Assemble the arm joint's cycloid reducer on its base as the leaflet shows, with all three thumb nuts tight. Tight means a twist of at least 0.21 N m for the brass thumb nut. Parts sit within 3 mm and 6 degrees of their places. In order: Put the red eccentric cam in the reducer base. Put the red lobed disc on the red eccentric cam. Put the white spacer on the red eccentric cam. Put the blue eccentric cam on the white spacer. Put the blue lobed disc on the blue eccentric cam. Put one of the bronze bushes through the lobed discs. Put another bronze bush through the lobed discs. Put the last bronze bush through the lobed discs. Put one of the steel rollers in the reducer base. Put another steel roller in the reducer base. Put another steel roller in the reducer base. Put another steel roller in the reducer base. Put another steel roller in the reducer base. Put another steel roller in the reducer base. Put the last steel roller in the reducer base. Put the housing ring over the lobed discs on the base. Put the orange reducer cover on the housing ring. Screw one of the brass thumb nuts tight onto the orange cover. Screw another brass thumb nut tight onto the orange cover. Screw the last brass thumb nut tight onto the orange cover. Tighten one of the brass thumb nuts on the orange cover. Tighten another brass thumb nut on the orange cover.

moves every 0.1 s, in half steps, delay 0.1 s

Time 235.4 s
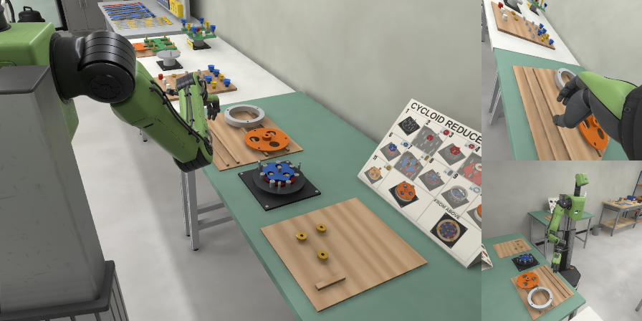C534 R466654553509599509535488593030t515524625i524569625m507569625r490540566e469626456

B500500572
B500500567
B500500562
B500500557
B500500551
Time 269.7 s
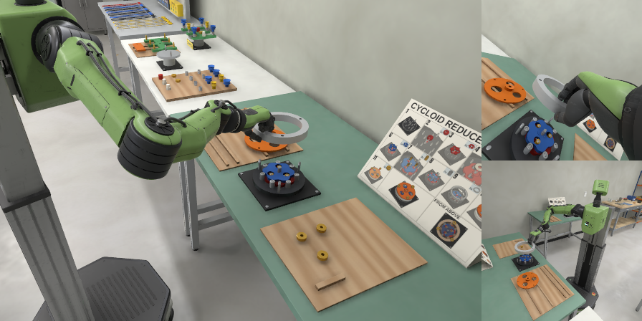C534 R521628484536588531567452557017t515530624i524562625m506563625r490543555e465576386

R499444502e507444504
R498450501e500458500
R498460501e491478497
R498476501e489500497
R498490501e493510498
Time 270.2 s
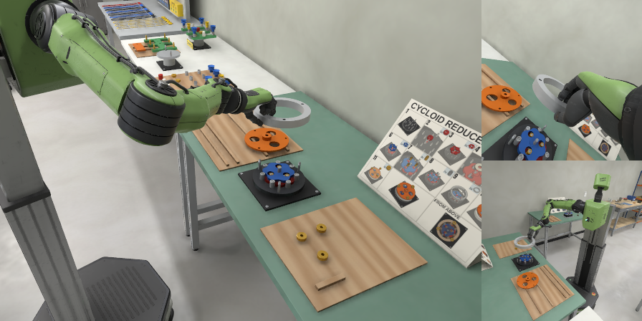C534 R521616484536588531567453557017t515530624i524562625m506563625r490543555e466564387

Re498510499
hold
Re500508500
Re507498502
Re511492503
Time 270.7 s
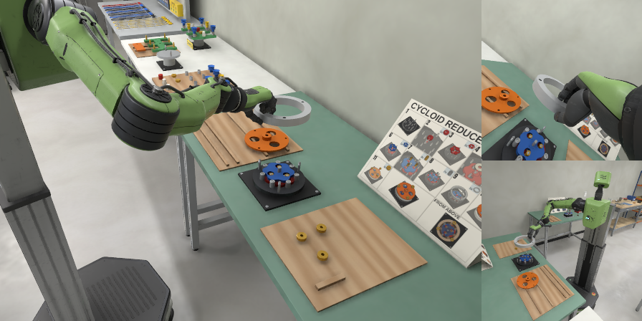C534 R521616483537588531567452557017t515530624i524562625m506563625r490543555e464567386

Re513490502
R499504502e507508502
R499520498503500497500e494536500
R500540492505502496500e470576499
R500556487505504496500e450600501
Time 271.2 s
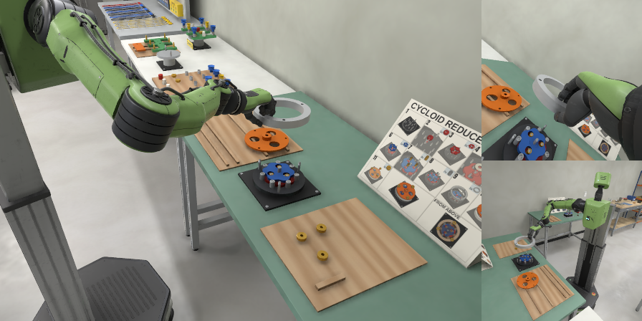C534 R521619483537588531567452557017t515530624i524562625m506563625r490543555e461573386

R498568486e444606507
R499572490503504497500e445598513
R499572490503504497500
R501570489503504497500e452576521
R501568491503504497500e462568520
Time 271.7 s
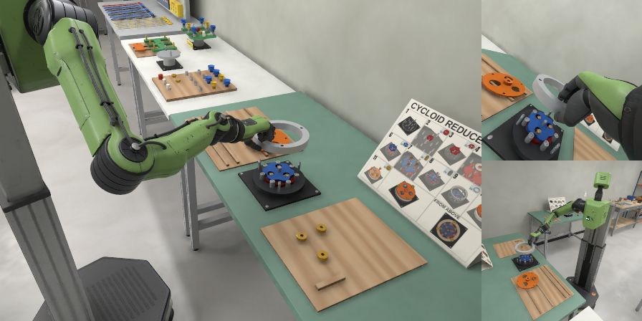C534 R521639478538587531569451554017t515530624i524562625m506563625r490543555e446596390

R503568491503504497500e467562523
R504556493503504497500e472548523
R503542495e479536519
R502522499e489524512
R502508501
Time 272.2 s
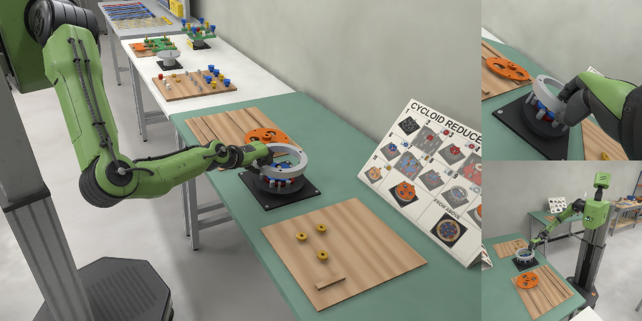C534 R521655475538587530571452552017t515530624i524562625m506563625r490543555e439606394

Re500508506
Re506510500
Re511514495
Re511512495
Re511512495
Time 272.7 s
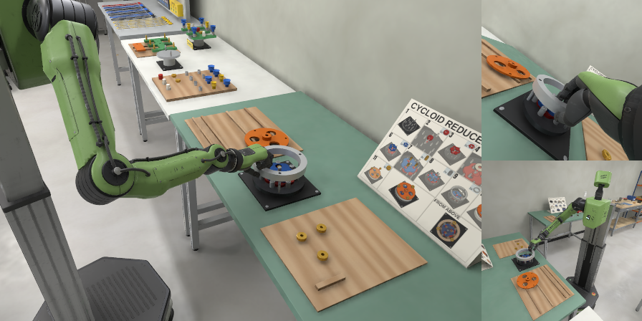C534 R521656475538587530570451552017t515530624i524562625m506563625r490543555e437606396

Re511512495
Re511512495
Re511512495
Re511512495
Re511512495
Re510514497
R504498507e510516499
Re510516499
R506496506
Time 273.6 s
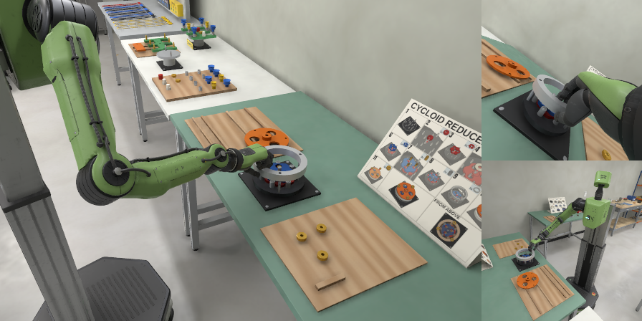C534 R521656475538587530570451552017t515530624i524562625m506563625r490543555e439607395

hold
hold
R503502503503500497500
R504506501
R504508501
